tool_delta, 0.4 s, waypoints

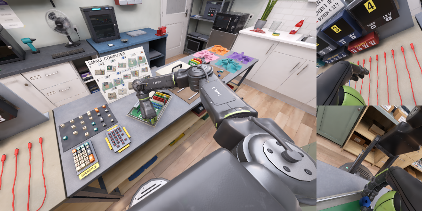R -36 533 359, 1 100 0, 41 0 -91, 13, tips 14 29 124, 25 57 125, 7 57 125, -10 42 56, -22 42 51. L -567 351 -11, 1 100 0, 89 -1 -46, 96, tips 15 12 123, 21 -106 124, 4 -106 125, -13 -107 122, -28 -104 102. Base. Head -28 48. Camera 570, 0 74 67, 100 0 0

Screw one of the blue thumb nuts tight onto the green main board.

R500497500501500598487t504515496i497491496m499492496r500501499l500500500 L500500500500500500500 B500500500
